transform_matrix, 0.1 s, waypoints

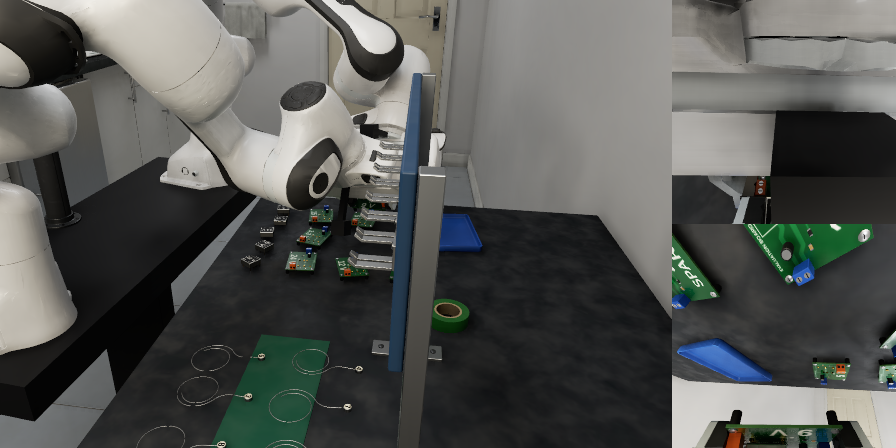R 576 -74 899, 27 57 -78, -96 26 -14, 64. L 588 -61 919, -9 -68 -73, -96 25 -11, 25. Camera 720 -968 1274, -20 88 -42, 97 23 1
right matrix: -0.123 -0.955 0.270 0.576 -0.780 0.261 0.569 -0.074 -0.613 -0.140 -0.777 0.899; gripper: 0.064
left matrix: -0.262 -0.960 -0.094 0.588 -0.692 0.255 -0.676 -0.061 0.673 -0.112 -0.731 0.919; gripper: 0.025

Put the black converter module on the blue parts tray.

right matrix: -0.124 -0.956 0.267 0.576 -0.783 0.260 0.566 -0.074 -0.610 -0.139 -0.780 0.897; gripper: 0.048
left matrix: -0.308 -0.949 -0.065 0.586 -0.674 0.266 -0.689 -0.062 0.671 -0.169 -0.722 0.923; gripper: 0.000
